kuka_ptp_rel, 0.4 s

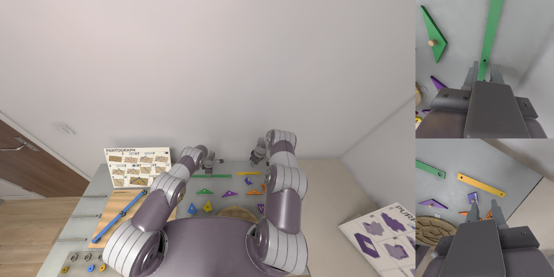R joints 17 66 14 67 0 33 -52, 528 -331 130, 1 0 -100, 57 -82 0, 30. L joints -24 88 3 55 -1 34 114, 515 -17 40, 0 1 -100, 100 -2 0, 30. Torso joints 872. Base. Camera 23 -3 955, 67 -1 -74, -2 -100 0

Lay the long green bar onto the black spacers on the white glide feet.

R: PTP_REL {A1 0.01, A2 -0.07, A3 0.04, A4 0.08, A5 0.01, A6 -0.06, A7 -0.02}
L: PTP_REL {A1 0.00, A2 7.34, A3 -1.64, A4 -7.28, A5 0.01, A6 1.57, A7 -0.02}
